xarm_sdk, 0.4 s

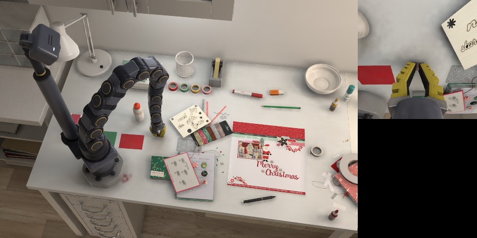R 269 -1 22, 1 -1 -100, 67 -74 1, 2. Camera -135 -776 1501, 29 45 -85, 81 -59 -3
arm.set_servo_cartesian([268.5, -1.4, 22.0, 179.4, 0.0, 42.0])
arm.set_gripper_position(20)

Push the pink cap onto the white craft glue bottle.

arm.set_servo_cartesian([269.2, 0.5, 42.1, 179.4, 0.0, 44.0])
arm.set_gripper_position(4)
